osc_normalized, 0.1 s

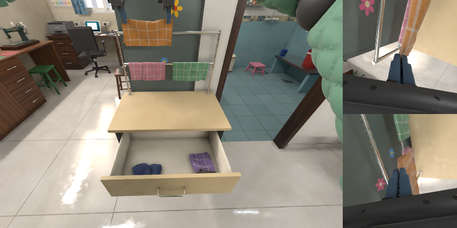R 963 17 1284, 44 1 -90, -90 -2 -44, 2. L 957 229 1284, 44 2 -90, -90 -3 -44, 2. Base. Head 0 39. Camera 152 3 1362, 77 0 -64, 0 -100 0

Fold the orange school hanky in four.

[-0.024, -0.041, -0.087, 0.000, 0.000, 0.000, 1.00, -0.024, -0.038, -0.088, 0.000, 0.000, 0.000, 0.98, 0.000, 0.000, 0.000, 0.000, 0.000]
